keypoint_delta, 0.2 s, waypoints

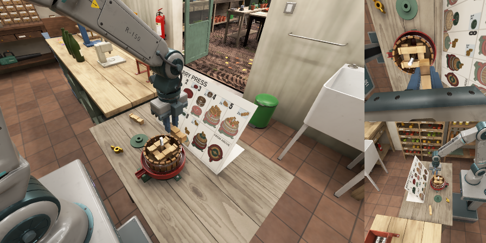R -37 388 404, 1 100 0, 74 -1 67, 21. Base. Camera 582, 0 67 74, 100 0 0

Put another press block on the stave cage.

R476526511514500514483500486
